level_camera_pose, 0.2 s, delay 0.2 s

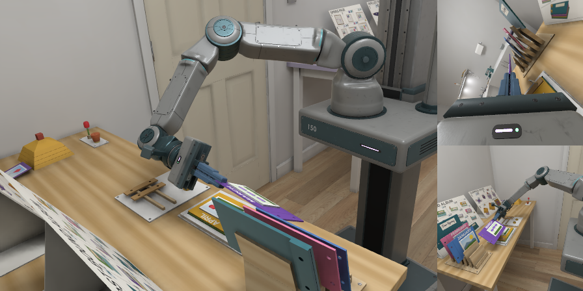R -33 383 666, 69 14 -71, -47 83 -30, 2. Base. Camera 515, -4 41 91, 100 9 0
R492596416569514429453583470002 B500500500

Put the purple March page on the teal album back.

R479600429571518431477597501000
